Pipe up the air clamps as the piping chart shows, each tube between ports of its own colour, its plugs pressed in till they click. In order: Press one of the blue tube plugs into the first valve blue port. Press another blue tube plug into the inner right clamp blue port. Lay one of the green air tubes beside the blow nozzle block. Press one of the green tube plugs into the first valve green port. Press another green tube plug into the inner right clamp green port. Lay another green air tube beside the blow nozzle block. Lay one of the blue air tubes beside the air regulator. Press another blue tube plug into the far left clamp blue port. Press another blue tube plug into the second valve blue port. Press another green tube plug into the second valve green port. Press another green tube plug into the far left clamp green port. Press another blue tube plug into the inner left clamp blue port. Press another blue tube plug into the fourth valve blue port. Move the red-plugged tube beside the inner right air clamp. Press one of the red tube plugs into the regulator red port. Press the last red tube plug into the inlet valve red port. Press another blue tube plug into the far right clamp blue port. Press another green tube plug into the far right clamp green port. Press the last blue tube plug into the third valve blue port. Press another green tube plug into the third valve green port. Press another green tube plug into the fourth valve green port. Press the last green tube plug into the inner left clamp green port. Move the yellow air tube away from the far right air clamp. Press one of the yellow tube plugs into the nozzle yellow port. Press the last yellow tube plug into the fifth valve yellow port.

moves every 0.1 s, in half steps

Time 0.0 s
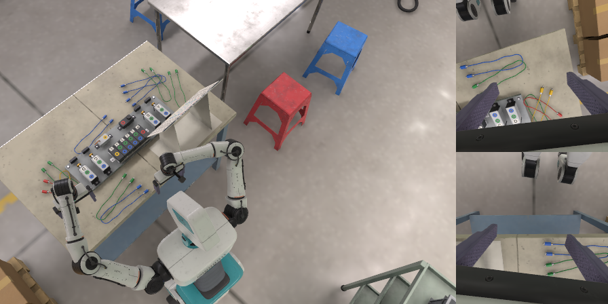C564 R473944415500600500424500435128e543888439 L379923374500600500424500435128e404888310

hold
R500496500 L500496500
R500486500e500486500 L500486500e500486500
R500474500e500472500 L500474500e500472498
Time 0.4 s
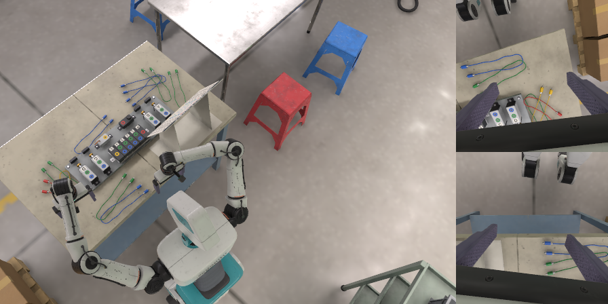C564 R473941415500600500424500435128e543887439 L379921374500600500424500435128e404887311

R500462500e500462500 L500462500e500462500
R500454500e500458498 L500452500e502458504
R500450500e500456498 L500450500e503456506
R500454500e500458500 L500456500e502458502
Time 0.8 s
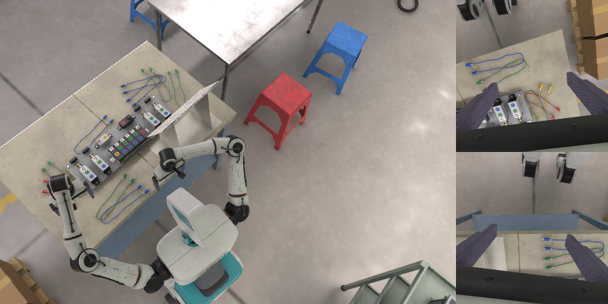C564 R473931415500600500424500435128e543878438 L379911374500600500424500435128e404878311

R500460500e500460500 L500460500e500460500
R500462500e500460500 L500460500e500460500
R500460500e500460500 L500460500e500460500
R500458500e500460500 L500460500e500460500
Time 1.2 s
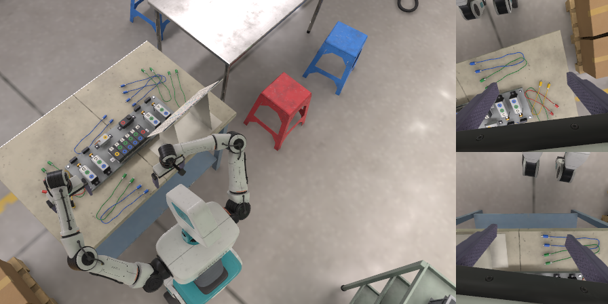C564 R473922415500600500424500435128e543869438 L379902374500600500424500435128e404869311

R500460500e500460500 L500460500e500460500
R500462500e500460500 L500462500e500460498
R500462500e500460500 L500462500e500460498
R500460500e500460500 L500460500e500460500
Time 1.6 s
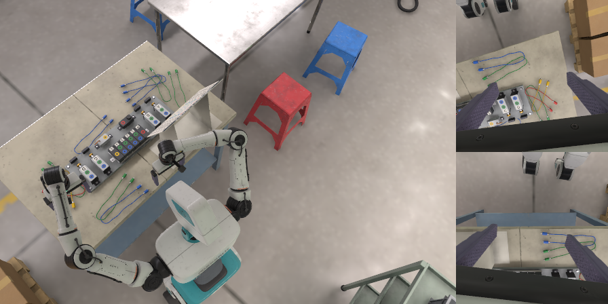C564 R473913415500600500424500435128e543860438 L379893374500600500424500435128e404860311

R500462500e500462502 L500462500e500460498
R500464500e500462502 L500464500e498462498
R500472500e500462502 L500472500e495464495
R500484500e500474502 L500484500e495476495
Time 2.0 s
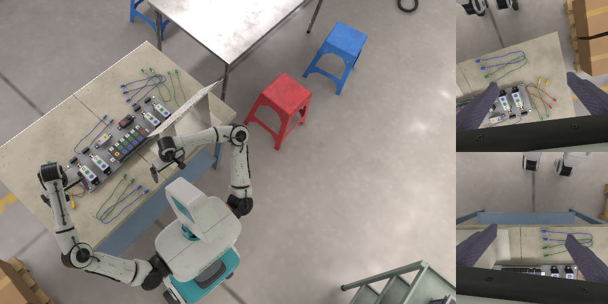C564 R473906415500600500424500435128e543852439 L379886374500600500424500435128e404851311

hold
hold
hold
hold
hold
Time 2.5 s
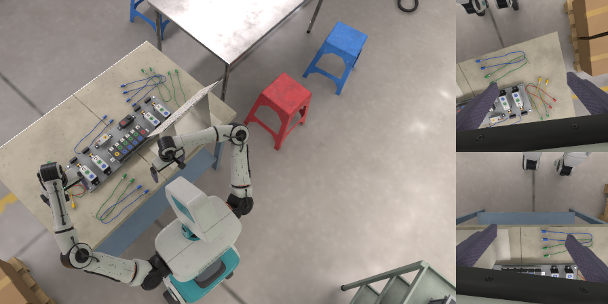C564 R473906415500600500424500435128e543851439 L379886374500600500424500435128e403850310

hold
R496498499494502503500
R491498495489506507500
R487498492485510512500
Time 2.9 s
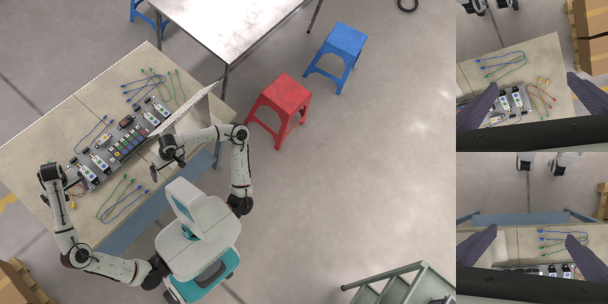C564 R472906414496600494422494438128e544852440 L379886374500600500424500435128e404850310

R483496490480512515500e519528524
R478490489472516520500e524540531
R475484491466522522500e530544533
R473478495462526523500e536548532
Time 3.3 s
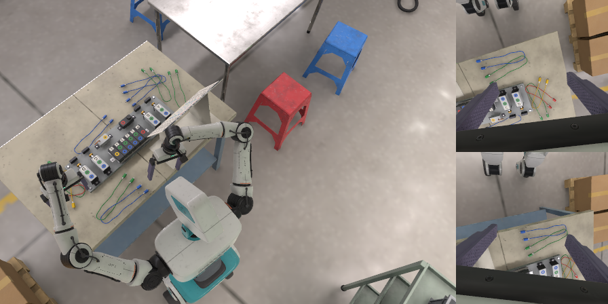C564 R467903412480595475417470453128e550859446 L379886374500600500424500435128e404850310

R472470501459530525500e542554533
R471460512453534528500e552560530
R473450525449540528500e560568527
R479440541445544529500e565570520
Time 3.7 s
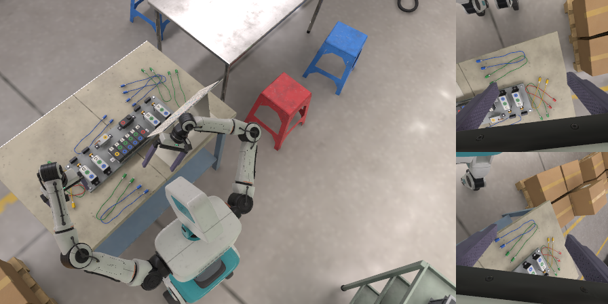C564 R461894416451574453419442494128e560872452 L379886374500600500424500435128e404850310

R485434560443548529500e572574513
R496428581441552529500e579570502
R509426604439556530500e586568492
R527426624437558530500e588564481
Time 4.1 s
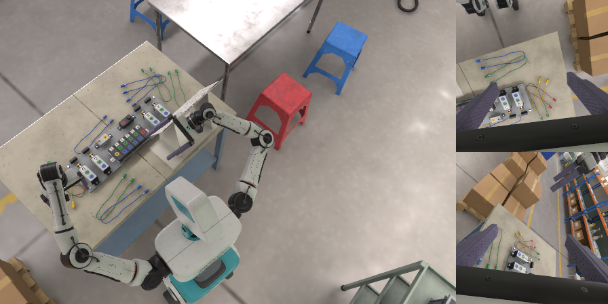C564 R461878436419537455442437552128e578888453 L379886374500600500424500435128e404850310

R547430639439560530500e593556468
R567434651441562529500e595546456
R588436656443562531500e594534446
R610440658447562531500e593520434
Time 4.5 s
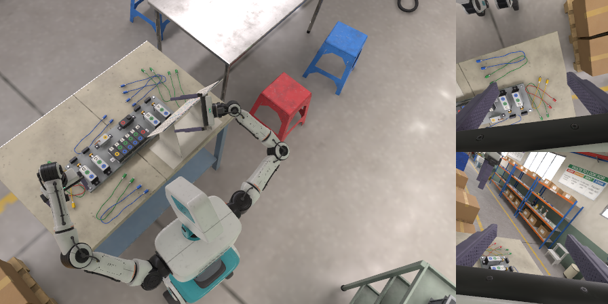C564 R478864469401503489489463592128e598898444 L379886374500600500424500435128e404850310

R629444651451560530500
R644444637458560531500e577496420
R652440620465558530500e570478415 Le500496498
R653434596471556530500e560458412
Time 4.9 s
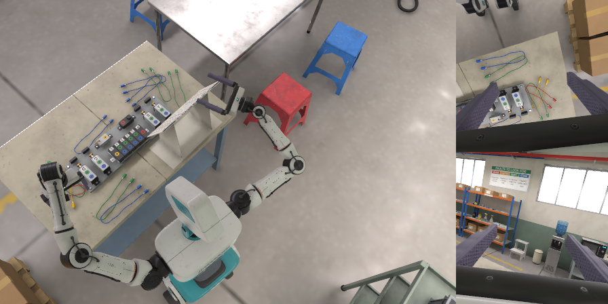C564 R510851498408483535537495593128e616897427 L379886374500600500424500435128e403850310

R646430575477552529500e548450414
R637420552485548528500e536442415
R623414533491544525500
R602410514495538523500
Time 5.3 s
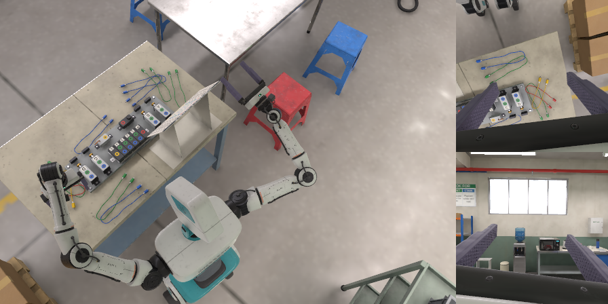C564 R539833508431472566565515574128e624884409 L379886374500600500424500435128e404850310

R582408498500534520500
R563404490504530520500
R550402484508528519500
R542400479514526518500
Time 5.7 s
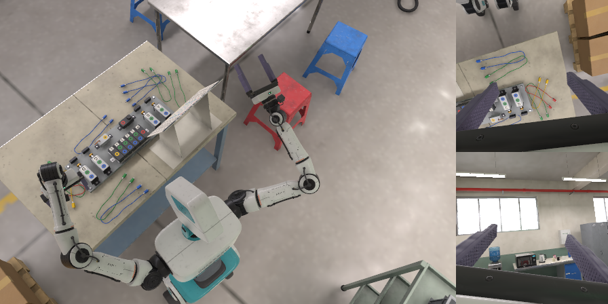C564 R552811506452461578577523559128e622868395 L379886374500600500424500435128e404850310

R533400474518522518500e473440463
R525406471520518516500e472444467
R510416467520514514500e471452473
R500428466518510512500e473460479
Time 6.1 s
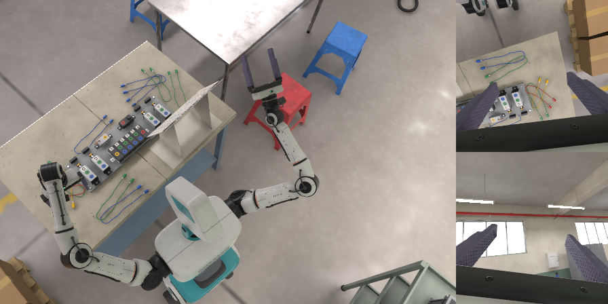C564 R556792499467445577582524552128e616856387 L379886374500600500424500435128e404850310

R494442470515506508500e476468485
R493456477511504507500
R494470483509502505500
R497482488
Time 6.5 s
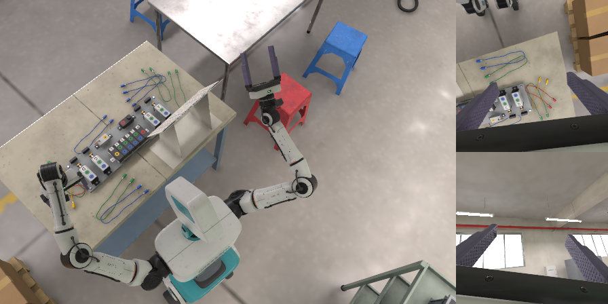C564 R554783494471438573582524552128e611850384 L379886374500600500424500435128e404850310

hold
hold
hold
B500500498
B502500493
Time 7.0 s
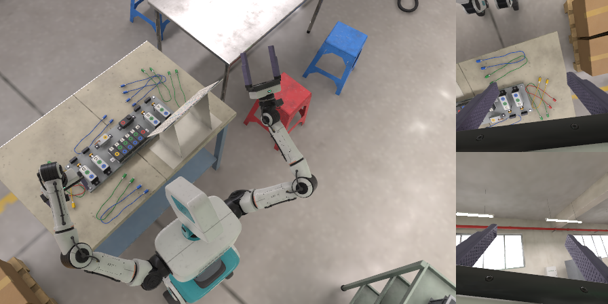C564 R555783494472438573582524552128e611850384 L379886374500600500424500435128e404850311

B505500485
B507500476
R500502502 B510500468
L500500502 B512499460
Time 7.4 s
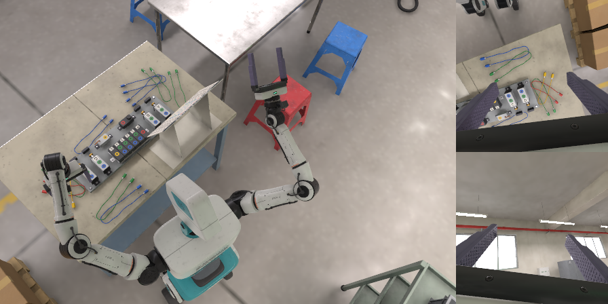C564 R564783493477438575585524546128e613850380 L380886386500600500420500441128e401850320

R502500500 B514499453
B516499446
L502500502 B518499440
R502500500500502500500 B519499435
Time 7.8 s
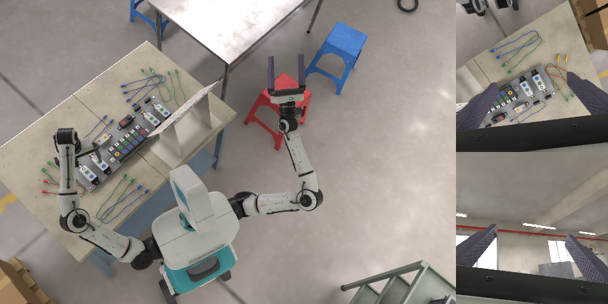C564 R585783488489438577592523532128e616850369 L387886413500600500411500454128e396850345

R502500502 B521499430
B522499426
L500500502 B523498422
R502500500 B524498420
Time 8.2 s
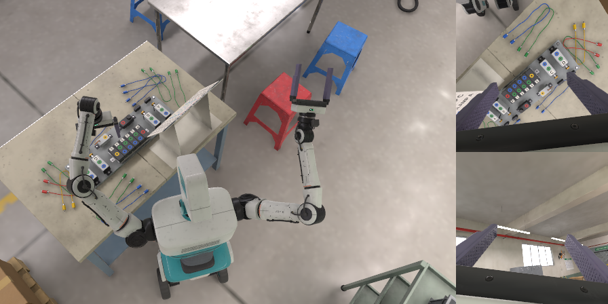C564 R613783477507438578597523510128e615850354 L403886447500600500403500475128e397850380

Le496506502 B524498419
B524498419
B524498419
B524499420
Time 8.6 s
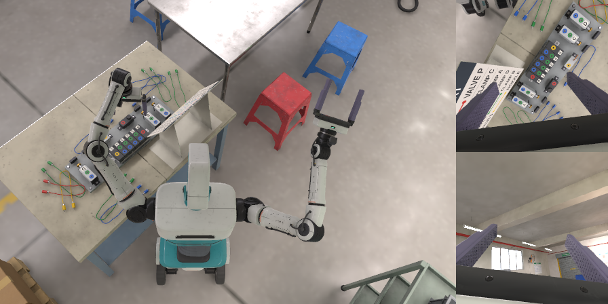C564 R640783457526438574596523486128e612850337 L429886481500600500400500500128e407851417

B523499422
B522498425
B521498429
B520499434
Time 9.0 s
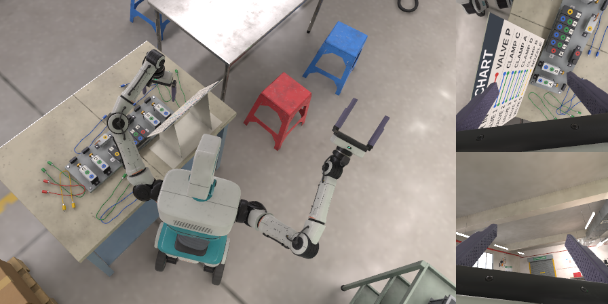C564 R660783433542438566590523464128e605850323 L460886505500600500403500523128e424851448

B518499439
B516499445
R498500500 B514499452
L498498498 B512500459
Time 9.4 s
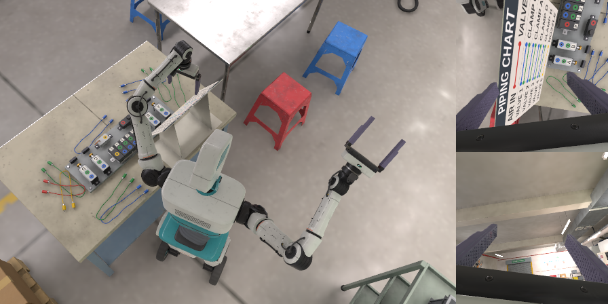C564 R671783413553438558583524449128e598850314 L486886518500600500408500539128e440851468

B510500466
R498498502 B508500475
B505500483
R500500502 L498500500 B502500492
